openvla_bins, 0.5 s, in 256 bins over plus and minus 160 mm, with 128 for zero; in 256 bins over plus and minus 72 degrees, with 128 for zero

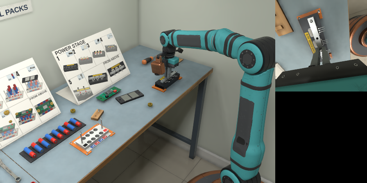R 169 -91 1572, 1 84 55, 74 36 -56, 8. Camera 850, -1 -84 -55

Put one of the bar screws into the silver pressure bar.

127 128 127 129 215 184 0
